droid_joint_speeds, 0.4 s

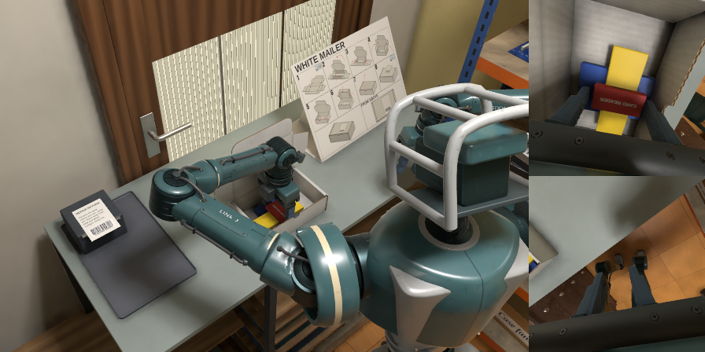R joints 119 50 -111 119 -68 72 -115, 385 -148 137, 0 20 -98, -1 -98 -20, 35. L joints 103 48 -112 115 93 -75 -2, 409 188 39, 1 -1 -100, -92 -39 0, 78. Torso joints 393. Base. Camera -421 446 1059, 67 -18 -72, -25 -97 1

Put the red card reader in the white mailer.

[0.00, 0.00, 0.00, 0.00, 0.00, 0.00, 0.00, 0.68, 0.10, 0.03, 0.08, 0.02, 0.12, -0.12, -0.02, 0.29, 0.000, 0.000, 0.000, 0.000]
